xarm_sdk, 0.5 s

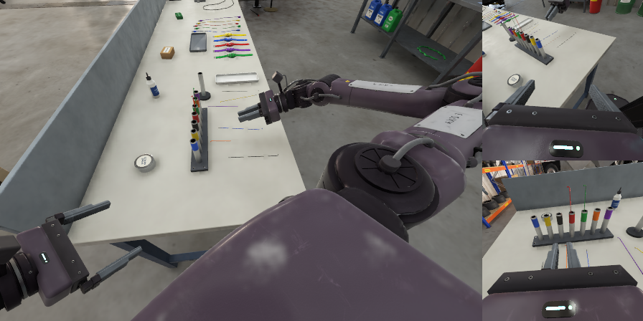R 458 -408 128, 61 70 -36, 75 -66 0, 16. L 358 44 168, 12 -82 -56, -97 1 -23, 110. Camera 106 -54 549, 42 -42 -80, -71 -71 0
right.set_servo_cartesian([457.7, -408.4, 127.9, -179.8, -68.7, 48.8])
right.set_gripper_position(120)
left.set_servo_cartesian([358.1, 43.6, 167.8, -158.0, -53.0, -108.6])
left.set_gripper_position(850)

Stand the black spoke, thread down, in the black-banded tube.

right.set_servo_cartesian([354.9, -418.8, 71.1, -179.9, -52.1, 48.1])
left.set_servo_cartesian([358.0, 43.7, 167.7, -157.9, -53.0, -108.6])
